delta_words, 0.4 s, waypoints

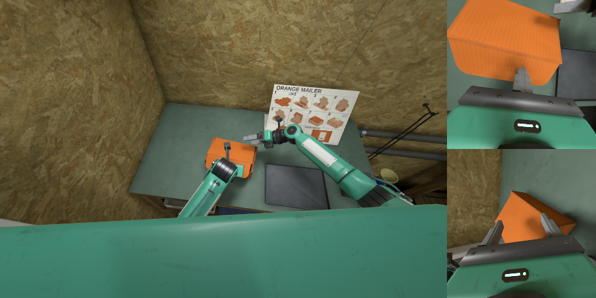R 129 709 496, -83 52 20, 56 78 29, 84. L 43 722 354, 19 86 47, 97 -9 -23, 0. Base. Head -3 58. Camera 851, 0 85 53, 100 0 0

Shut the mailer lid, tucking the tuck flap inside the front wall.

R right 3 down 39 away 6 tipaway 8 ccw 4 tipleft 4 open 1 L down 1 away 1 tipaway 0 open 1 E500500
